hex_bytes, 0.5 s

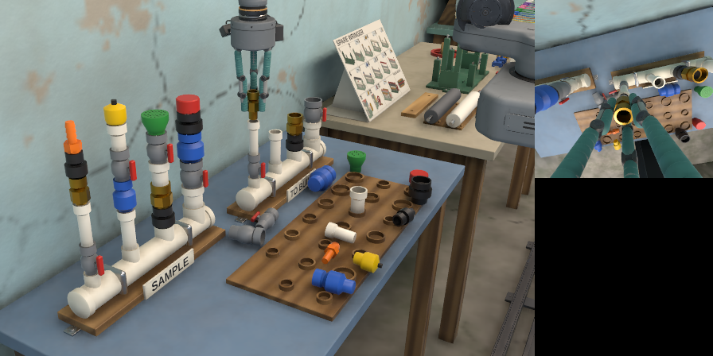R -32 459 1370, 0 100 1, 1 -1 100, 31. Base. Camera 1504, 0 43 90, 100 0 0

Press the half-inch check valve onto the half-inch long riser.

80181384D8297E1812FE9800800800
